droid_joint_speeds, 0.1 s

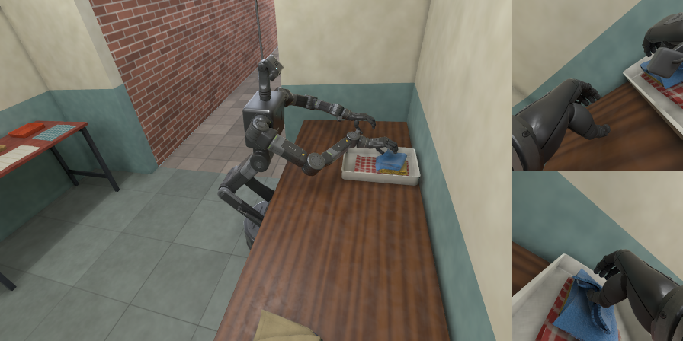R joints 62 6 -69 71 -20 -59 80, 694 29 87, 66 3 -75, 75 -1 66, 36, tips 15 21 124, 21 72 125, 4 72 125, -13 73 122, -27 75 109. L joints 47 53 -51 116 11 -58 64, 572 230 113, 50 -5 -87, -87 0 -50, 59, tips 15 -10 125, 21 -84 126, 4 -84 126, -13 -84 122, -27 -86 109. Torso joints 252. Base. Camera 499 -1392 986, -32 75 -58, 94 30 -13

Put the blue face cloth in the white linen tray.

[-0.01, 0.01, 0.00, 0.03, 0.00, -0.01, 0.00, 0.61, 0.000, 0.000, 0.000, 0.000, 0.000, 0.000, 0.000, 0.000, 0.000, 0.000, 0.000, 0.000, 0.000, 0.000, 0.000, 0.00, 0.00, 0.00, 0.00, 0.00, 0.00, 0.00, 0.39, 0.000, 0.000, 0.000, 0.000, 0.000, 0.000, 0.000, 0.000, 0.000, 0.000, 0.000, 0.000, 0.000, 0.000, 0.000, 0.000, 0.000, 0.000, 0.00]
